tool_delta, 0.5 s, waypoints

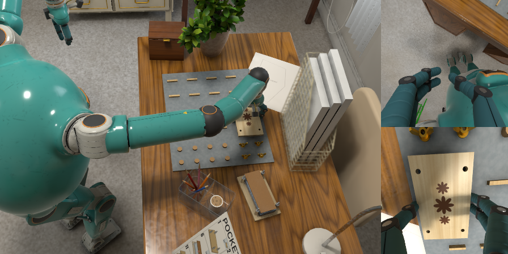R 283 1244 863, 0 100 -1, -100 0 -10, 92, tips 0 -56 146, 12 53 147, -12 53 147. L -372 951 960, -1 100 0, 51 0 -86, 14, tips 0 16 146, 12 -14 147, -12 -14 147. Base. Camera 1271, 4 84 54, 100 -5 0

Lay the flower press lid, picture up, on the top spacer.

R509502461500500484486t500511501i500491500m500491500 L500500500500500500501t500501500i500499500m500499500 B500500500
